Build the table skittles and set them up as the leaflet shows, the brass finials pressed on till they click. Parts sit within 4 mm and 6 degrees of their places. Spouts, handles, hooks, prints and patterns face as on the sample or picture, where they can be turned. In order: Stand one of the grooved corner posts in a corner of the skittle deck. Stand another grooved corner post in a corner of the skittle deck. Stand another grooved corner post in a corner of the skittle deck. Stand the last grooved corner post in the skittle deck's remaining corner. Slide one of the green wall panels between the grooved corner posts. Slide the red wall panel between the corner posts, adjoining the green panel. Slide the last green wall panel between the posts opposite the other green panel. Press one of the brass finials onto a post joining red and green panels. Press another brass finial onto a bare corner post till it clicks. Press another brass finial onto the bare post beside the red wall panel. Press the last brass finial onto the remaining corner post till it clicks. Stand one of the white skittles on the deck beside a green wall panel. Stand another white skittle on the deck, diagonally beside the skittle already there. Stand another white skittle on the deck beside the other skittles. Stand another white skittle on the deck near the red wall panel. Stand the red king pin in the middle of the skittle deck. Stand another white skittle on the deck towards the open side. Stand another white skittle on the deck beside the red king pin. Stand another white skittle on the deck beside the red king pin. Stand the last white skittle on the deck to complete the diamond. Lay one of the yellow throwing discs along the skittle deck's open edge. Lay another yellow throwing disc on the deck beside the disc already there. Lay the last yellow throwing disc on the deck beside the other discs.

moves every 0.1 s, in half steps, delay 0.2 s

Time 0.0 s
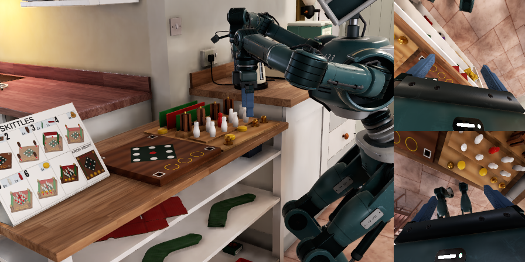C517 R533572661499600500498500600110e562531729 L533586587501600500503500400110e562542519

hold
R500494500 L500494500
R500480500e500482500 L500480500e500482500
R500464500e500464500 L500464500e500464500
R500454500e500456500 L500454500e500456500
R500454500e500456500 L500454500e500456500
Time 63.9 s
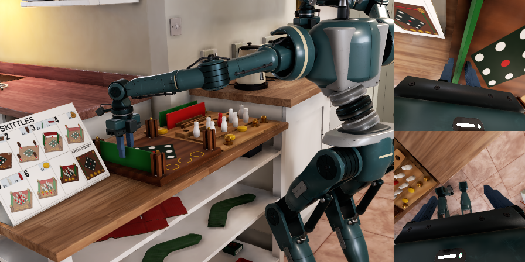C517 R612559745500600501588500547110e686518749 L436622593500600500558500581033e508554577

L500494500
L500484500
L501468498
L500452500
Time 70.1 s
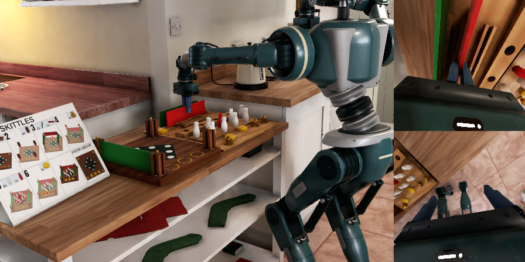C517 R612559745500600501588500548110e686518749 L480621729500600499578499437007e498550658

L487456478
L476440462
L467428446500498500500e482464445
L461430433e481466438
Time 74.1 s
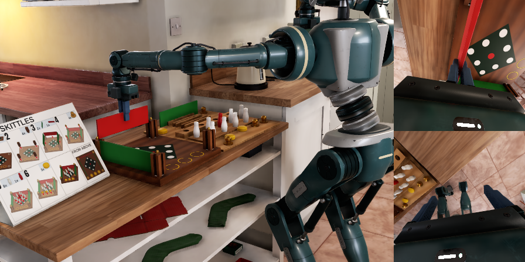C517 R612559745500600501588500548110e686518749 L428605641499600498581500442007e493547605

hold
L502502504
L502506501
L500508500
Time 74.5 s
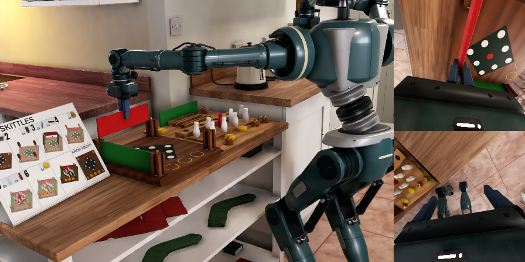C517 R612559745500600501588500547110e686518749 L428604641500600499581500442007e493547604

L500508500
L500506500501500498500
hold
hold
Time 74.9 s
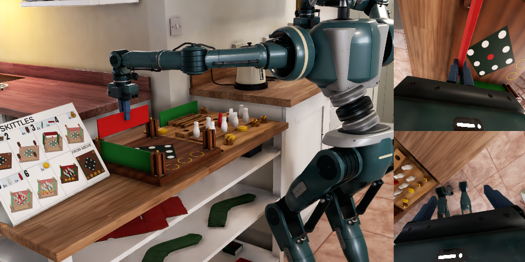C517 R612559745500600501588500547110e686518749 L428605642499600498581500442007e493547605

L501498498
L501490498
hold
L502494501
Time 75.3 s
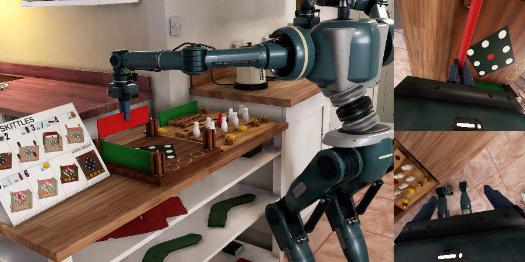C517 R612559745500600501588500548110e686518749 L428605642499600498581499441007e493547605

L501502503
L501506503
L500508500
L500508500
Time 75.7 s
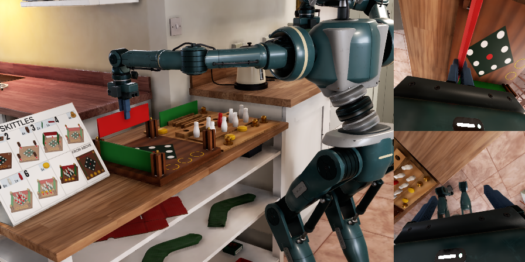C517 R612559745500600501588500547110e686518749 L428604642500600499581499442007e493547604

hold
hold
hold
L501496498
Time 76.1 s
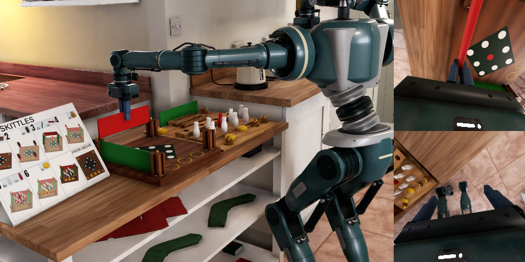C517 R612559745500600501588500547110e686518749 L428605642499600498581499442007e493547605

L501490498
L500490500
hold
L499502502
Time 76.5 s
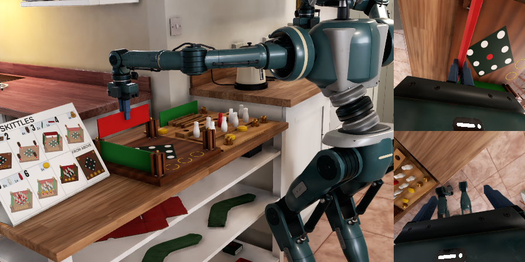C517 R612559744500600501588500548110e685518749 L428604641500600499581499442007e493547604

L499506502
L499508502
L500508500
hold
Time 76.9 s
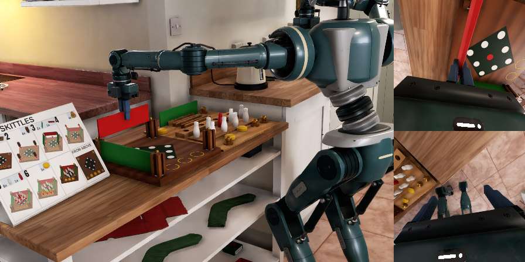C517 R612559745500600501588500547110e686518749 L428604642500600499581499442007e493547605

hold
hold
L501498498
L501490498
L501490498
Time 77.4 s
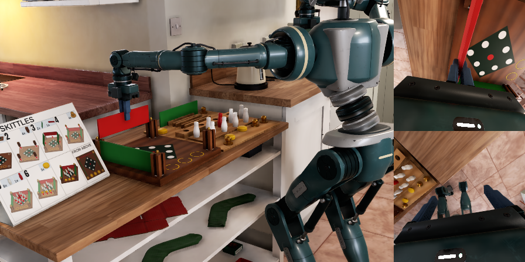C517 R612559745500600501588500548110e686518749 L428605642499600498581499442007e493547605

hold
L500502500500498500500
L500506500
L502508501
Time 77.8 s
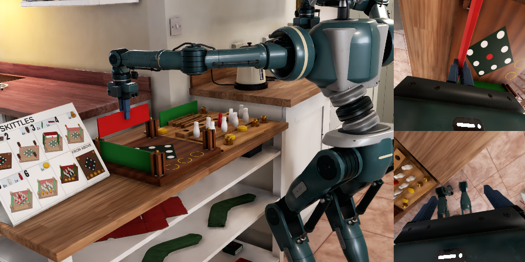C517 R612559745500600501588500548110e686518749 L428604642500600499581499442007e493547604

L502508501
hold
hold
L500504500
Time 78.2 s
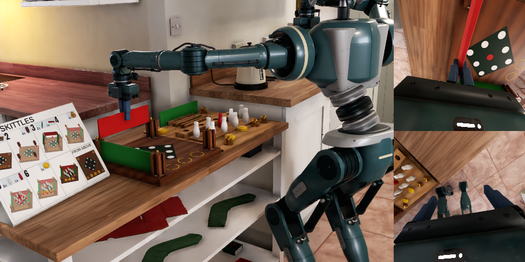C517 R612559745500600501588500547110e686518749 L428605642499600498582499442007e493547604

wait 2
L500496500
L500490500
L500490500503502499500
L499496502
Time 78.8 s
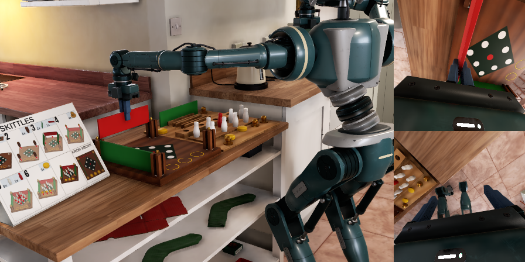C517 R612559745500600501588500548110e686518749 L428605642500600498582499442007e493547605

L499502502
L499506502
L500508500
L500508500
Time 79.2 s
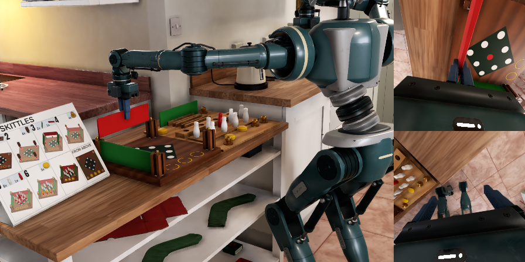C517 R612559745500600501588500547110e686518749 L428604642500600500581500442007e493547605

hold
hold
hold
hold
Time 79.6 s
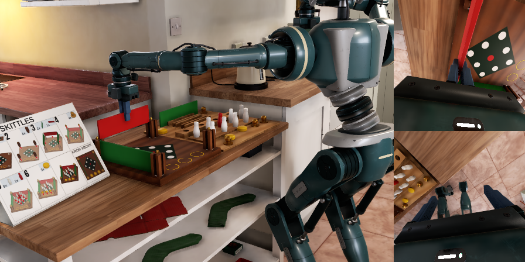C517 R612559745500600501588500547110e686518749 L428605642500600500581500442007e493547605

hold
L498506499
L498520499
L500536500
L500548500
L500552500
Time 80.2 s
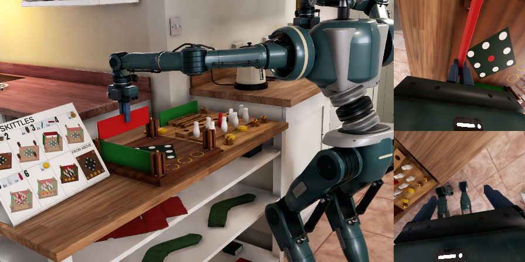C517 R612559745500600501588500548110e686518749 L428608642500600500581500442007e493548605

L500546500
L498536499
L498524499
L500514500
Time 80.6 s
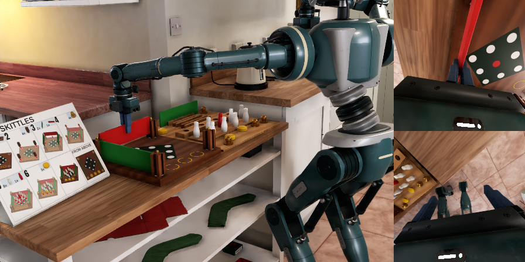C517 R612559745500600501588500548110e686518749 L428619642500600500581500442007e493550607

hold
hold
hold
L500500500498500499526
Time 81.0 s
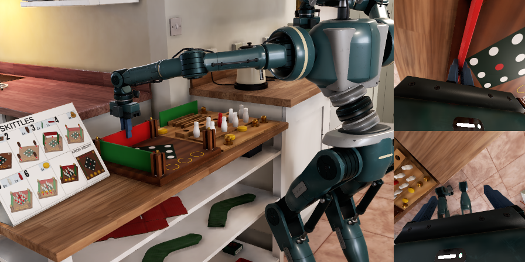C517 R612559745500600501588500548110e686518749 L428622642500600500581500442007e493551607

hold
hold
hold
hold
